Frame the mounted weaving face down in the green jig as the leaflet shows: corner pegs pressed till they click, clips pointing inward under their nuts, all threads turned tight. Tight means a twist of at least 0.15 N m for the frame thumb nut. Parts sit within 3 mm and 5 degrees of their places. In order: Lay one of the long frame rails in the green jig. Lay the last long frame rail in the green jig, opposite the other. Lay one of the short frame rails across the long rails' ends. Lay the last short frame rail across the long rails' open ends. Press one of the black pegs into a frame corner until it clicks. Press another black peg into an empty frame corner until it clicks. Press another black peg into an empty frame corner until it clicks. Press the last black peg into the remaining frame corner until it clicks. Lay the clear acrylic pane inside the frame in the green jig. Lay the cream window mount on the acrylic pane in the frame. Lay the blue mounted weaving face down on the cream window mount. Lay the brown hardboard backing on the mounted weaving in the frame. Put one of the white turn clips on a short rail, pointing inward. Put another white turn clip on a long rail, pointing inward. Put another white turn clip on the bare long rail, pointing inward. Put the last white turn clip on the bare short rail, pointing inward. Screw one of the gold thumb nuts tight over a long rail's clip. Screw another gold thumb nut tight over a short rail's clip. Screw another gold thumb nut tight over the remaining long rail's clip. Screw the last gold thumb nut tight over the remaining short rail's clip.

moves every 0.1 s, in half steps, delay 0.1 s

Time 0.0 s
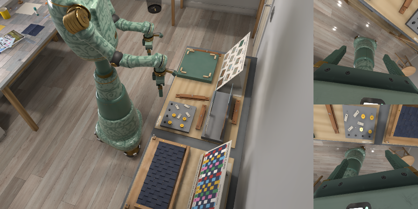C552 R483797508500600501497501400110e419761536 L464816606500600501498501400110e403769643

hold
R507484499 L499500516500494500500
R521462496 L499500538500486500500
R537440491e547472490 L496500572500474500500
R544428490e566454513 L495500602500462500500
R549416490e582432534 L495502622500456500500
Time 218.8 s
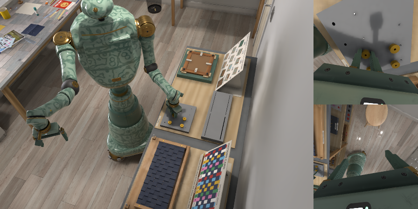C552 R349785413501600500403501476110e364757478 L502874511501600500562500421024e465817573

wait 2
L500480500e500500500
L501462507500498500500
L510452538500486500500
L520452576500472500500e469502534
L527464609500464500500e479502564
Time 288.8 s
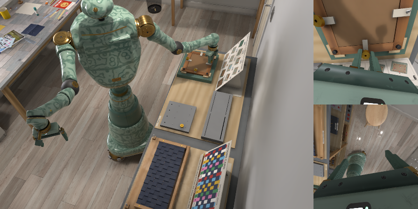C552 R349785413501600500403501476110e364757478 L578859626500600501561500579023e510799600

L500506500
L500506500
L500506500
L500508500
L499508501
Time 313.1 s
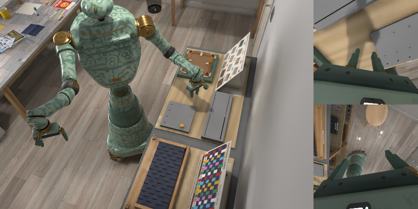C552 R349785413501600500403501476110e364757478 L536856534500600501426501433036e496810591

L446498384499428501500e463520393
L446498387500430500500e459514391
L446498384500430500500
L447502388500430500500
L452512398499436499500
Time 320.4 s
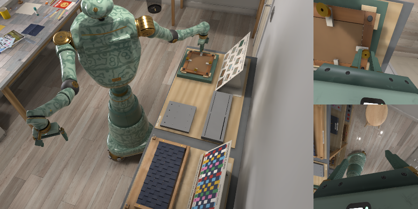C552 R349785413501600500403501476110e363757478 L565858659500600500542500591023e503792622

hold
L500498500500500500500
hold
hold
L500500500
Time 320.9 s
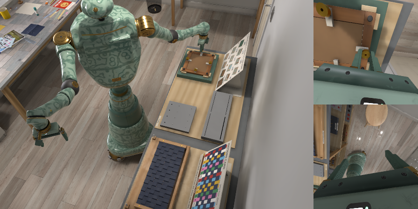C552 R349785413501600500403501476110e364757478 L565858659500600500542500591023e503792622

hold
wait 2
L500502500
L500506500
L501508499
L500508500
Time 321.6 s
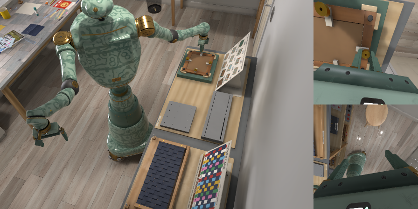C552 R349785413501600500403501476110e364757478 L565859659500600500542500591023e503792622

L500508500
L499508501
L500506500
L500510500
L500514500
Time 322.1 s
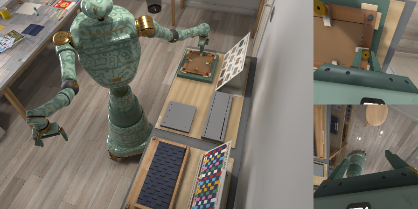C552 R349785413501600500403501476110e364757478 L565860659500600500542500591023e504791622

L499516501500498500500
L499518501
L501502501500500500500
hold
hold
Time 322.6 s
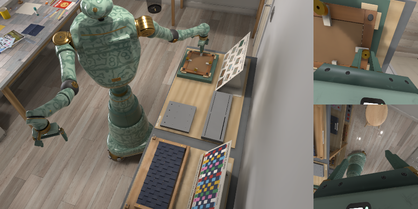C552 R349785413501600500403501476110e364757478 L565860659500600500542500591023e504791622

hold
hold
hold
L497494500
L497486500
hold
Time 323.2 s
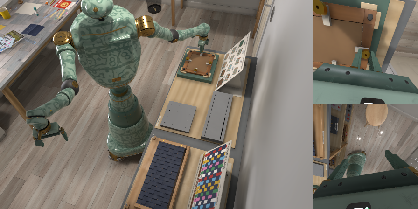C552 R349785413501600500403501476110e364757478 L565860659500600500542499591023e503792622

hold
hold
L500498500
hold
hold
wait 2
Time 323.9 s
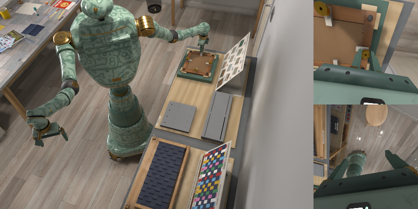C552 R349785413501600500403501476110e364757478 L565858659500600500542500591023e503792622

hold
L500500500
L500504500
L500506500
L500506500
L500506500
L499506501
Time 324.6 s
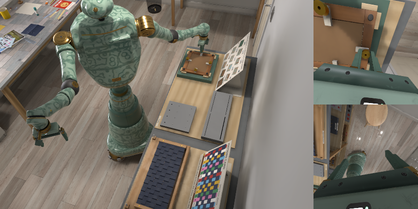C552 R349785413501600500403501476110e364757478 L565860659500600500542500591023e504792622

L499508501
L499510501
L497512500
L497508500
L497506500
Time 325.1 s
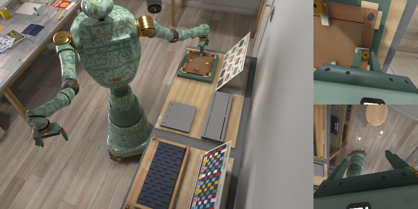C552 R349785413501600500403501476110e364757478 L565862659500600500542499591023e504791622

hold
hold
hold
L497502503500546500500
L496504501500592500500
L496504501500612503500
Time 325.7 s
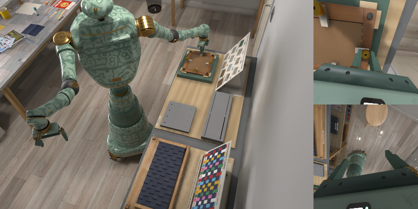C552 R349785413501600500403501476110e363757478 L565862659501600501560499580023e504791623

L496504501500616503500
L496504501499618501500
L496504501499616501500
L496504501499616501500
L496504501500616503500
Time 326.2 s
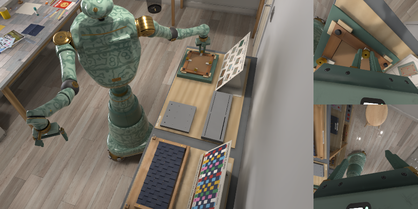C552 R349785413501600500403501476110e364757478 L565862659501600501599499488023e502789626

L496504501500616503500
L494504503500616503500
L494504503500616503500
L494504503500616503500
L494504503500616503500
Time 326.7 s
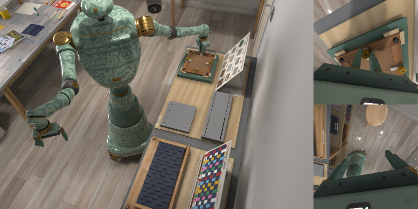C552 R349785413501600500403501476110e363757478 L565862659501600501539500408023e501788629

L496504504500616503500
L496504504500614503500
L496504504500616503500
L496504504501618501500
L496504504501616501500
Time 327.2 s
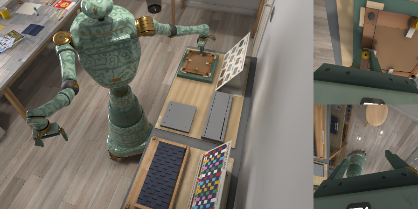C552 R349785413501600500403501476110e363757478 L565862659501600500440500420023e502786630

L496504504501614501500
L496504504501616501500
L496504504501616501500
L496504504501618501500
L496504504501618501500
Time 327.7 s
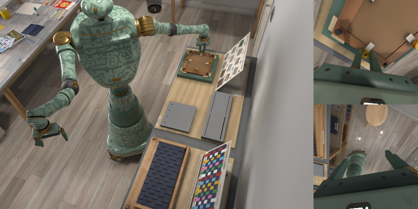C552 R349785413501600500403501476110e363757478 L565862658501600500401501511023e502784632

L496504504501616501500
L497504503501616501500
L497504503501612501500
L497504503501594501500
L497504503501570501500
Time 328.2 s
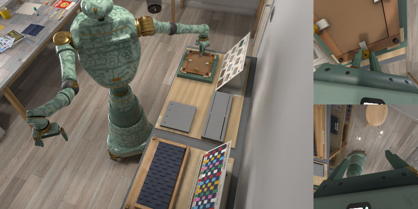C552 R349785413501600500403501476110e364757478 L565862658501600500458500591023e502783633

L497504503501538501500
hold
hold
hold
L500500500500500500500
hold
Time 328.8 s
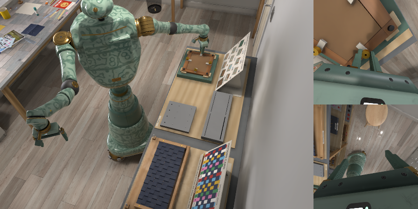C552 R349785413501600500403501476110e364757478 L565862658501600500480500598023e502783633

hold
hold
L500500500500500500510
hold
hold
hold
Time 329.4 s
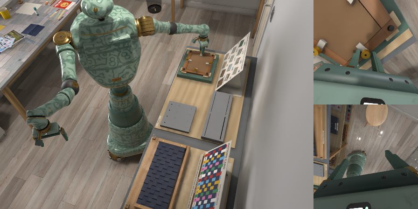C552 R349785413501600500403501476110e364757478 L565863659501600500480500598033e502783633

L499500501501482501500
L497502503501438501500
L497502503500398500500
L499502501500380500500
L499500501501380501500
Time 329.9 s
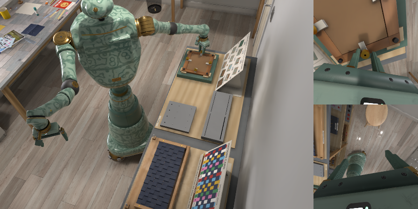C552 R349785413501600500403501476110e364757478 L565863659500600500426500568033e502783632

L499498501503380500500
L500498500501380499500
L499500501501380499500
L499500501500378500500
L500500500500380500500
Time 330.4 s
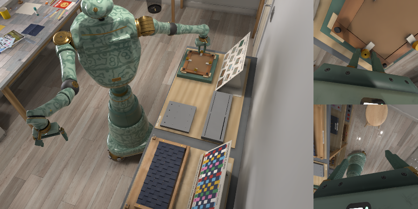C552 R349785413501600500403501476110e364757478 L565863659500600501406500465033e502784632

L500500500500380500500
L500500500500380500500e500510489
L499500499500378500500
L499500499501380501500
L500500500501378501500
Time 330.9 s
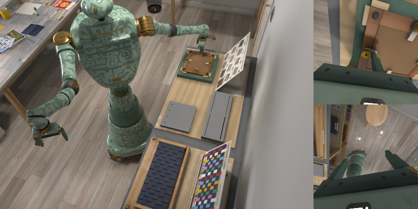C552 R349785413501600500403501476110e364757478 L565863659500600500488500401033e502786630

L500498500501378499500
L500498500501380499500
L499500501500380500500
L501500499500380500500
L500500500501380501500
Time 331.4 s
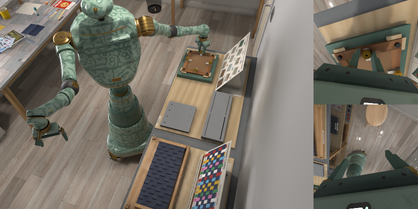C552 R349785413501600500403501476110e364757478 L565863659500600500584500445033e502787629

L500498500501382499500
L500500500501378499500
L499500501501378499500
L500500500500380500500
L500500500500390500500
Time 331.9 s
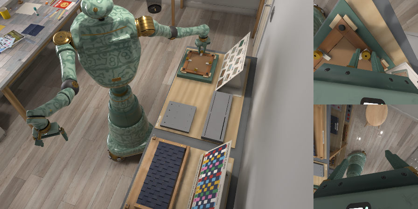C552 R349785413501600500403501476110e364757478 L565863659500600500588500548033e502789627

L500498500500410500500
L500500500503440500482
L500500500501470501500
L500500500500490500500
hold
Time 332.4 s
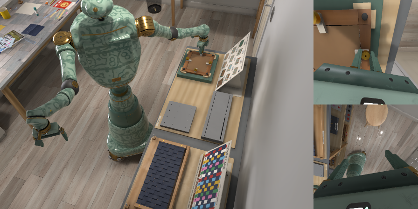C552 R349785413501600500403501476110e364757478 L565863659500600501555500584023e503789626

L500500500500520500500
L500500500500564500500
L500500500500602500500
L500500500499618501500
L497500500499620501500
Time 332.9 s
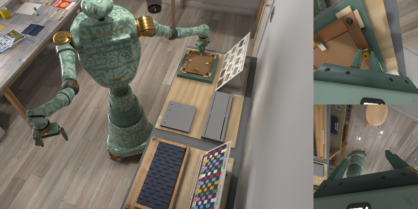C552 R349785413501600500403501476110e364757478 L565863659500600501593499536023e502788627

L497500500499622501500
L497500500499620501500
L497500500499620501500
L496500499499620501500
L494500500500622503500
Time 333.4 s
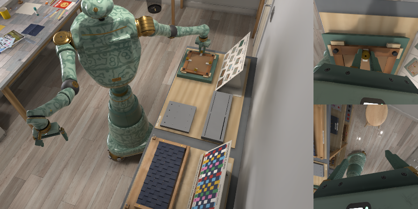C552 R349785413501600500403501476110e364757478 L566863659501600501574500433023e502787629

L494500500499622504500
L493500501500622503500
L493500501500620503500
L493500504500618503500
L493500504500620503500
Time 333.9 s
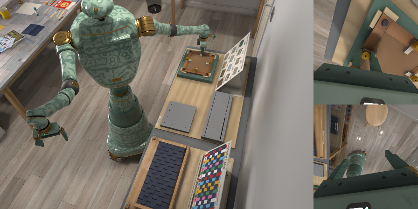C552 R349785413501600500403501476110e363757478 L566863658501600500474500403023e502785631

L493500504500622503500
L493500504500620503500
L494500506501620501500
L494500506501622501500
L494500506501620501500
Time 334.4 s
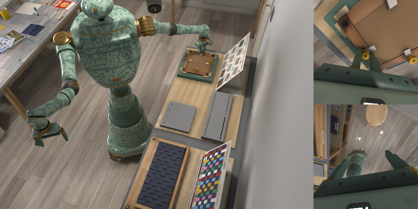C552 R349785413501600500403501476110e363757478 L566863658501600500402501480023e502784632

L496500507501620501500
L496500507501622501500
L496500507501620501500
L499500507501622501500
L499500507501612501500
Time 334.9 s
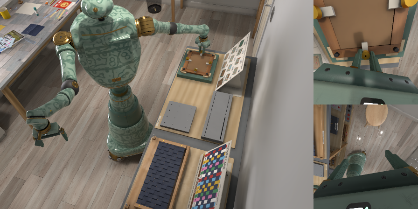C552 R349785413501600500403501476110e363757478 L565863658500600500437501578023e502783633

L500500506501590501500
L500500506501560501500
L500500506503530500500
hold
hold
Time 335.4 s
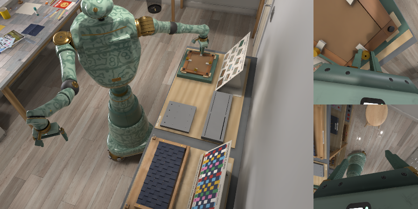C552 R349785413501600500403501476110e364757478 L565863658500600500481500598023e502782633

L500500500500500500500
hold
hold
hold
L500500503500500500510
L500500503500498500500
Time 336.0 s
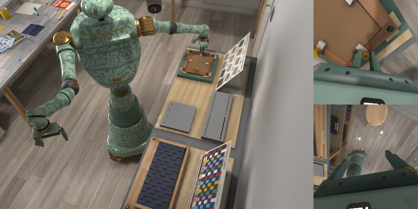C552 R349785413501600500403501476110e364757478 L565863658500600500481500598023e502782633

hold
L500500500500468500500
L500498500503422500500
L500498500503390500500
L499500501501378499500
